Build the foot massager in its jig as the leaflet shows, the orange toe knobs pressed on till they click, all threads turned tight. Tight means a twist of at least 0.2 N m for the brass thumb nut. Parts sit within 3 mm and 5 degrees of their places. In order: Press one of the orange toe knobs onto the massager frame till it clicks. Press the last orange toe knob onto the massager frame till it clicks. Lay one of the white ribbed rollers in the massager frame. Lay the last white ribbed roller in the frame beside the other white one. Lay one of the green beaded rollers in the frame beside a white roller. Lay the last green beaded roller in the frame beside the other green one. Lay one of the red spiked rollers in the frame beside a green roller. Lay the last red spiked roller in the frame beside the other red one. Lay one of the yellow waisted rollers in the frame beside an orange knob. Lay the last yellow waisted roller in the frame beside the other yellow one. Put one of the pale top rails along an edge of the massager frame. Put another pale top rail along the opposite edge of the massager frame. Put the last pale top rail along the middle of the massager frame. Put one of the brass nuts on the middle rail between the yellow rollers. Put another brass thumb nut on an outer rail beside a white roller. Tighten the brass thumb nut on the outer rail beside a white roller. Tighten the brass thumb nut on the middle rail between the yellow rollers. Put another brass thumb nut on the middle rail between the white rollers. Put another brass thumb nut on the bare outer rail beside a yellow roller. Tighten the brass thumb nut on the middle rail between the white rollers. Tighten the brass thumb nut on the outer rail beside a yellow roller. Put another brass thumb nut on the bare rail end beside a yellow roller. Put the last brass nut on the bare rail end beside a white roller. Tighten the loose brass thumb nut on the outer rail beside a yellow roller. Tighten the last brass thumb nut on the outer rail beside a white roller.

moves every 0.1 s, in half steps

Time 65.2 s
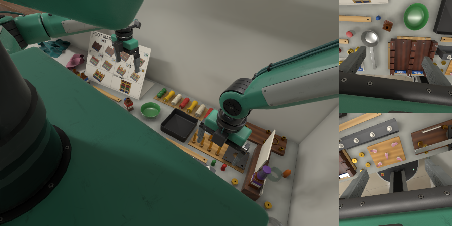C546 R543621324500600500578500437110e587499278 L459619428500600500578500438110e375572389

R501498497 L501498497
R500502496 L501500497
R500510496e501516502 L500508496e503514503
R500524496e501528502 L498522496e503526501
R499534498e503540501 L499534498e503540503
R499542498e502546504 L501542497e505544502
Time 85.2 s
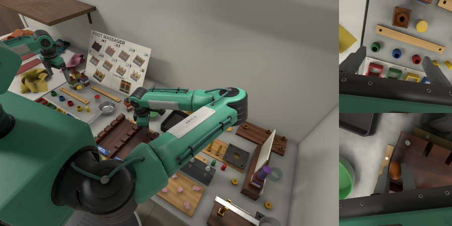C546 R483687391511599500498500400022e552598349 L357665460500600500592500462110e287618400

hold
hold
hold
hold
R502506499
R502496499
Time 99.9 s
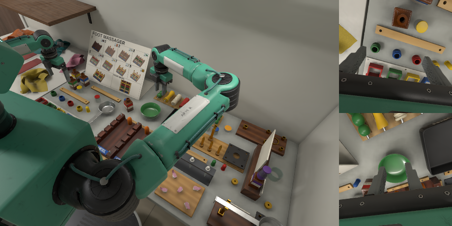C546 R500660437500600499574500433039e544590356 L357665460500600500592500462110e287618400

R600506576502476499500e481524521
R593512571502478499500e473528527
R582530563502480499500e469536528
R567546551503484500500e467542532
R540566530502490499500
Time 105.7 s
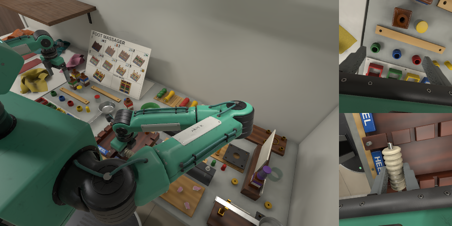C546 R462682357490599506551500586030e557606343 L357665460500600500592500462110e287618400

R500512497497500497500
R499514498495500491500
R500516500492500486500
R499516498493500488500
R500512497495500491500
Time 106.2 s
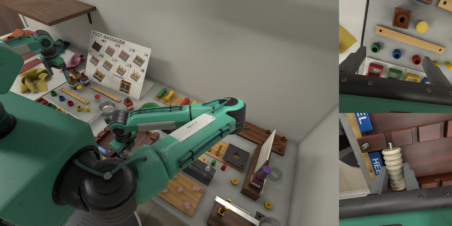C546 R462686357498600501552500586030e552607348 L357665460500600500592500462110e287618400

Re487494513
R500502497499500498500
R500500497
hold
R502500499500500500510
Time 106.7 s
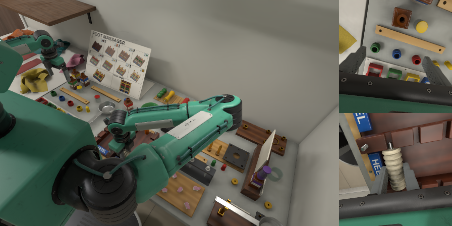C546 R462686357500600500552500586030e551606350 L357665460500600500592500462110e287617400

R502500499500500500505
hold
R500498497
R500492497
R500480497
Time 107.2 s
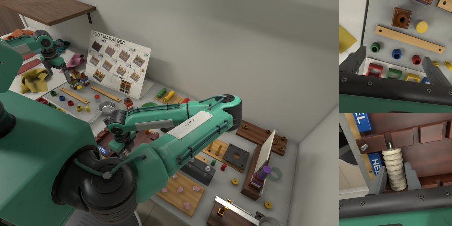C546 R462686357500600500552500586035e551606350 L357665460500600500592500462110e287617400

R502464499
R502434499
R503410497
R515408509500506500500
R532422523500514500500
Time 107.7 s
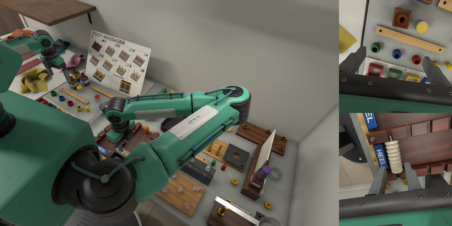C546 R463669358500600500553500585035e553594347 L357665460500600500592500462110e287617400

R559446545500528500500
R584464566500540500500e548478425
R597482576500546500500e542488428
R601492580500548500503
R599498582500548500500
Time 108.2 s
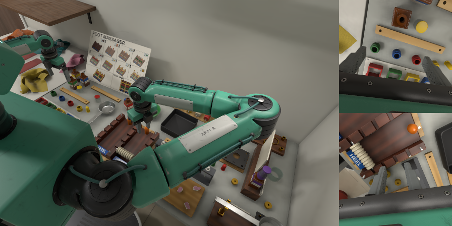C546 R484660375500600499579501562038e564589330 L357665460500600500592500462110e287618400

R599498582502548499500
R599500582502550499500e512504477
R597500579502548499500e504504492
R598500580502548499500e502506499
R600500579502548499500e496504508
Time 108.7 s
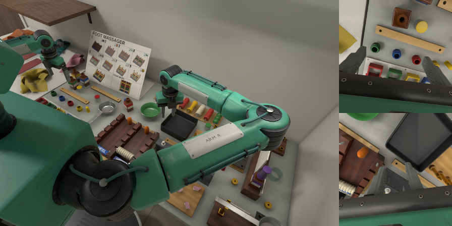C546 R508660394500600500596501526038e567591324 L357665460500600500592500462110e287618400

R599498582502548499500
R598498580502548499503
R598500580502548499500
R597502581502548499500e480506542
R594506581502548499500e475506549
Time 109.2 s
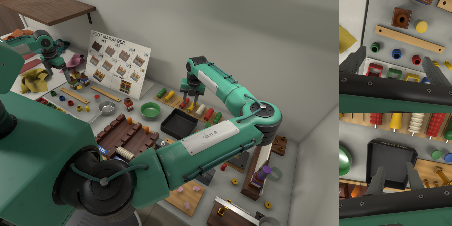C546 R537660418499600500598501478041e564593330 L357665460500600500592500462110e287618400

R588512578502544499500e470514558
R578530565500538497500e468524556
R564548554500532497500
R536566532502520499500
R513580513
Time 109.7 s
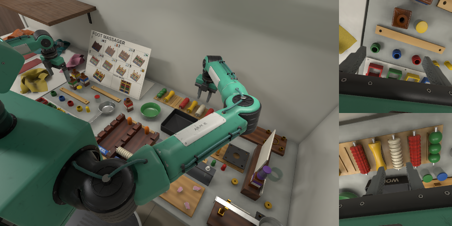C546 R555670434499600500586500448041e557599342 L357665460500600500592500462110e287617400

R500568500
R497546497
R497520497
hold
R499498498
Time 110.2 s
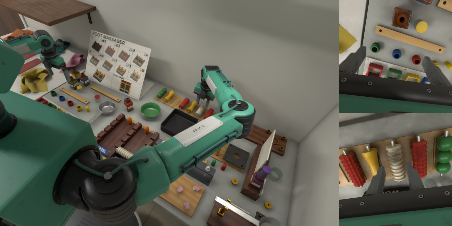C546 R555681434500600500586500448041e557605343 L357665460500600500592500462110e287617400

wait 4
R499498498
hold
hold
hold
R501514492e496504508
R500530487
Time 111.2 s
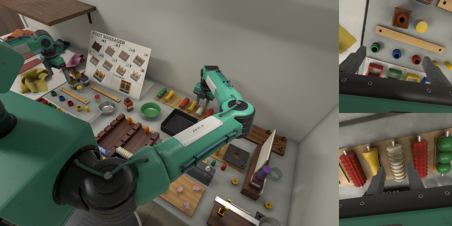C546 R555682434500600500586500448041e557605343 L357665460500600500592500462110e287617400

R501540489
R501538494
R500524497
R499510498500500500460
hold
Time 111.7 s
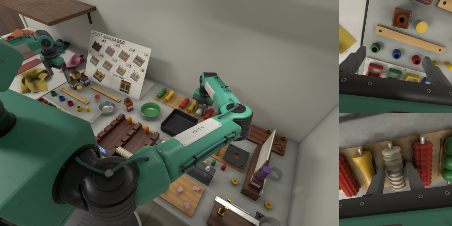C546 R555690433500600500586500448040e556608343 L357665460500600500592500462110e287617400

hold
hold
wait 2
R500482497
R500462497
R502430499
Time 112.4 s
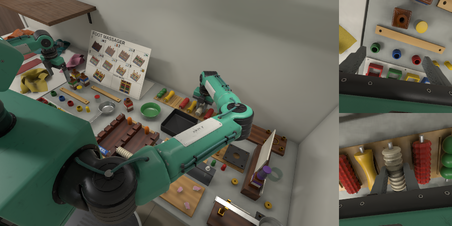C546 R555686433500600500586500448030e557607342 L357665460500600500592500462110e287617400

R500404497e503454497 Le505502506
R497392497e503446495 Le503508503
R490400490500496500500e504454492
R460418476499484498500e507460484
R428442458499472498500e511468481
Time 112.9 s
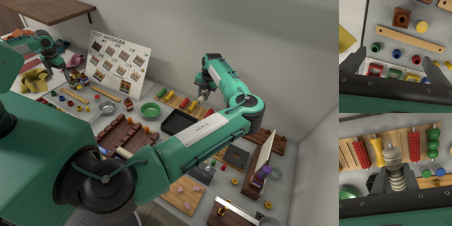C546 R552662431500600500588500452030e559595338 L357665460500600500592500462110e287617400

R405466446496462498500e509474480
R393480440496458498500
R389492438496456498500
R384498437497456500500
R384500437497456500500e495492507
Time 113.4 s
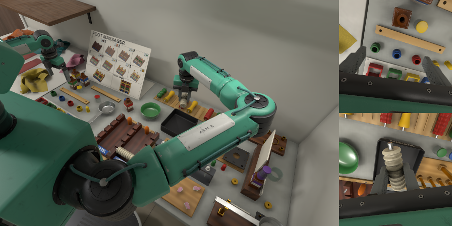C546 R524657416503600498599497488030e562590334 L357665460500600500592500462110e287618400

R387498437497456500500e488492517
R387498437494454499500e485490523
R384500437494454499500e480494532
R386500438494456499500e475492539
R384500437494456499500
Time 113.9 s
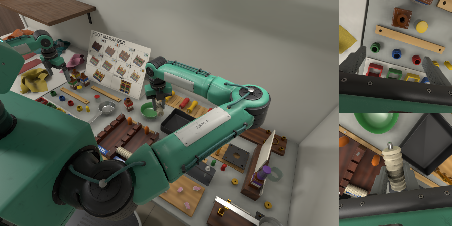C546 R494657400506600497596495528030e558587339 L357665460500600500592500462110e287618400

R387500437496456501500
R387498437496456501500
R387498437494456499500e442492565
R387500437494456499500e434492568
R390504440494458499500e426498570
